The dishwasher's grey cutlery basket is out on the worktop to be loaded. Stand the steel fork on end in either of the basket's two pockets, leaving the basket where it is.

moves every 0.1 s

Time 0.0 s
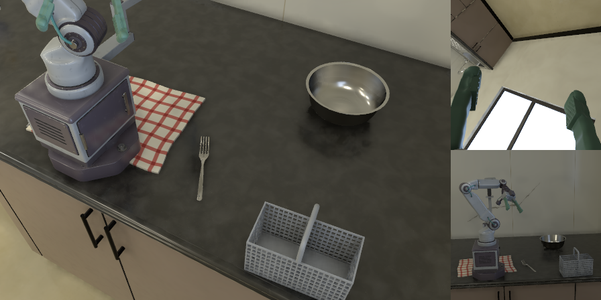C549 R442593387495565424592532521100

hold
R502503501500501501500
R505508503501502502500
R510517506501503504500
R516527509500504507500
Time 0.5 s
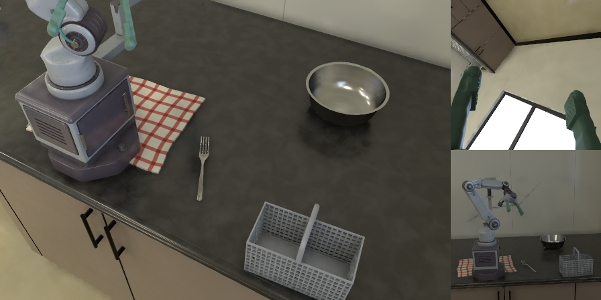C549 R446599389489565425591536518100

R520534512499504508500
R521537514498504507500
R521537516497503505500
R521537517497502504500
R521538517497502501500
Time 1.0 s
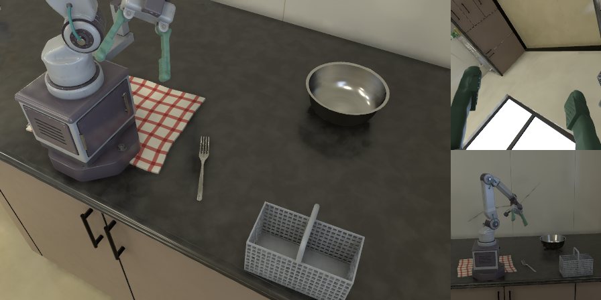C549 R458619397477559422587547510100

R520539518498501499493
R519540519499501497500
R520541519500502495488
R520542519500502493500
R519544519500501492494
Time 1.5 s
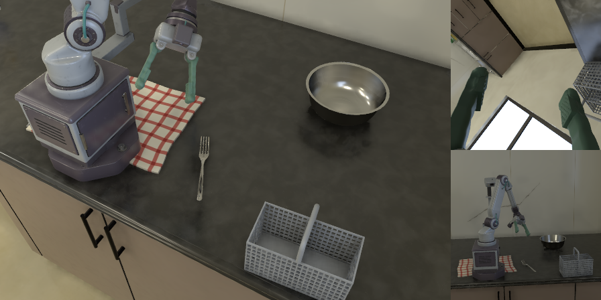C549 R469642408480558421591541506084

R517545519501501491500
R517546519501502490493
R516547518501502490500
R515548516502502490494
R514549514502502490500
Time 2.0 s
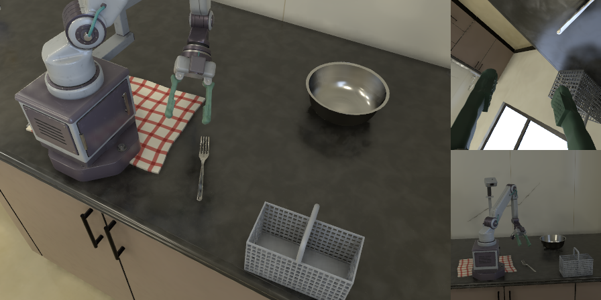C549 R478669417487562422597524503068

R513550512501503489494
R512549507500503489500
R510547503500503489493
R507541499501503490500
R504533495500503491500
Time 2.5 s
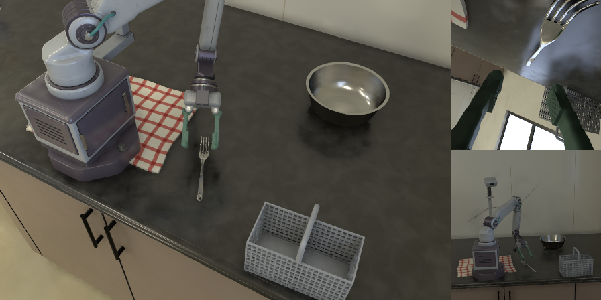C549 R482694419494563422600505497054

R502523494500503494500
R501514496500502496500
R500507498
R500503499
hold
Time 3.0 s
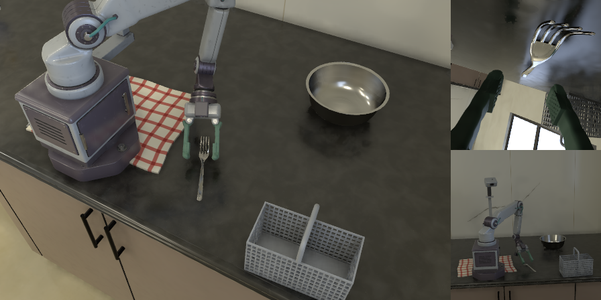C549 R483700417496563422600500494054

hold
R500499500500500500491
R500501499
R501503499
R501505498
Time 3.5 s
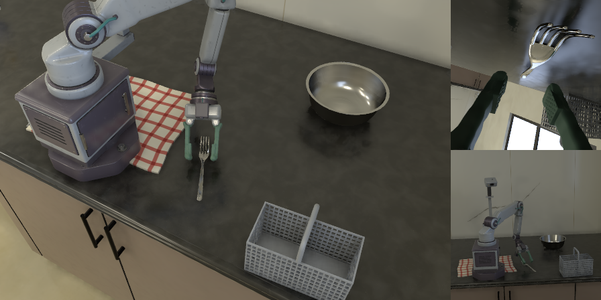C549 R483701417496563422600500494045

R501505498501500500490
R501505498
R501505498
R501505498
R501505498500500499497
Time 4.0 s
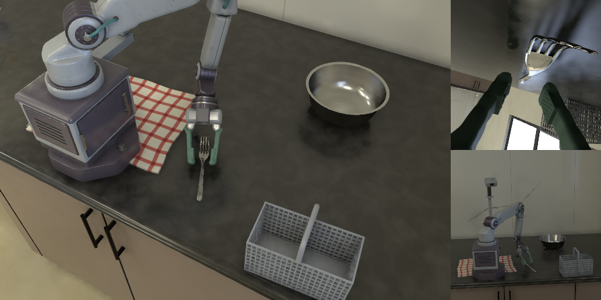C549 R483704416496563423600500494033

R500505499
R500506499500500500500
R500506499
R500505500
R501505500
